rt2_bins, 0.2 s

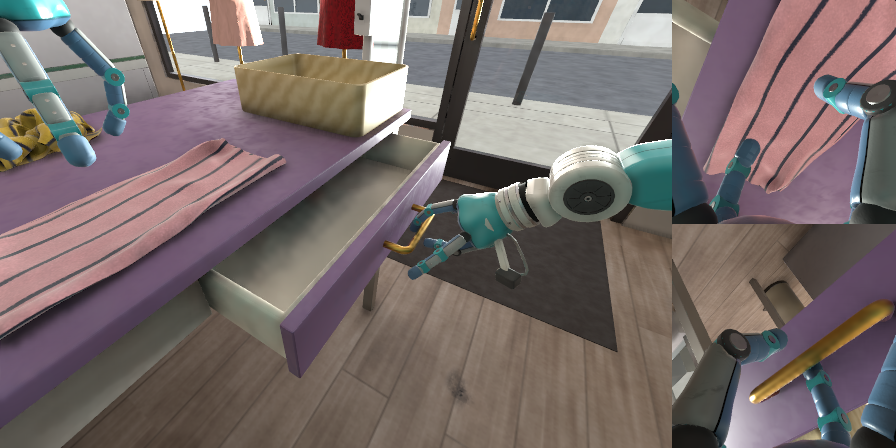R 474 -264 709, 51 49 -70, 51 48 71, 18, tips 0 -6 122, 96 0 108, 0 25 127, -98 0 107. L 461 143 932, 1 1 -100, -50 86 0, 58, tips 0 36 123, 96 0 108, 0 -36 123, -96 0 109. Base. Head -15 38. Camera 161 -22 1025, 76 -20 -62, -26 -97 0

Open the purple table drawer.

0 117 118 128 128 128 128 250 128 128 128 128 128 128 128 128 128 128 128 128 128 128 128 128 128 128 136 128 128 128 128 128 128 128 128 128 128 128 128 128 128 128 128 128
